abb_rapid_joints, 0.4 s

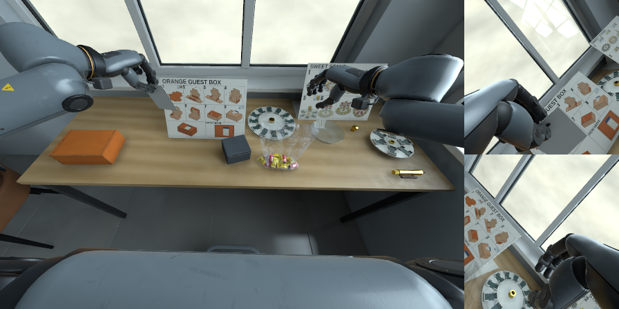R joints 17 117 -24 135 50 -16 62, 549 -249 1145, 36 13 -92, 85 36 38, 30, tips 17 24 124, 26 70 124, 6 70 125, -15 70 121. L joints -1 97 10 134 70 -39 38, 549 252 1177, 34 -14 -93, -86 35 -37, 0, tips 17 -39 123, 24 -53 124, 6 -50 125, -13 -42 57. Torso joints 690. Base. Head 1 55. Camera 123 2 1434, 58 1 -82, 2 -100 0
T_ROB_R: MoveAbsJ [16.8,117.0,-23.6,135.2,49.9,-16.3,62.0], vmax, fine, tool0;
T_ROB_R: g_MoveTo 29.8;
T_ROB_R: Set_thumb [16.9,23.6,123.8];
T_ROB_R: Set_index [25.6,69.6,124.4];
T_ROB_R: Set_middle [5.6,70.2,124.9];
T_ROB_R: Set_ring [-14.7,70.2,121.1];
T_ROB_L: MoveAbsJ [-1.5,97.1,10.0,133.9,69.7,-38.7,37.5], vmax, fine, tool0;
T_ROB_L: g_MoveTo 0.0;
T_ROB_L: Set_thumb [16.9,-39.2,122.8];
T_ROB_L: Set_index [24.0,-52.9,123.9];
T_ROB_L: Set_middle [5.6,-50.1,124.7];
T_ROB_L: Set_ring [-13.5,-42.1,56.6];
Set_torso [689.8];
Set_base [0.0,0.0,0.0];
Set_head [1.4,54.6];

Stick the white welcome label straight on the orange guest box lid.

T_ROB_R: MoveAbsJ [16.6,116.8,-23.3,135.2,50.1,-16.6,61.7], vmax, fine, tool0;
T_ROB_R: g_MoveTo 30.3;
T_ROB_R: Set_thumb [17.0,23.0,123.6];
T_ROB_R: Set_index [25.5,69.8,124.4];
T_ROB_R: Set_middle [5.6,70.3,124.3];
T_ROB_R: Set_ring [-14.9,70.2,121.1];
T_ROB_L: MoveAbsJ [-1.3,96.8,10.0,133.9,69.5,-38.9,37.5], vmax, fine, tool0;
T_ROB_L: Set_thumb [17.8,-48.2,119.8];
T_ROB_L: Set_index [24.0,-47.9,122.0];
T_ROB_L: Set_middle [5.6,-44.3,121.3];
T_ROB_L: Set_ring [-13.3,-41.8,56.7];
Set_base [0.0,0.0,0.2];
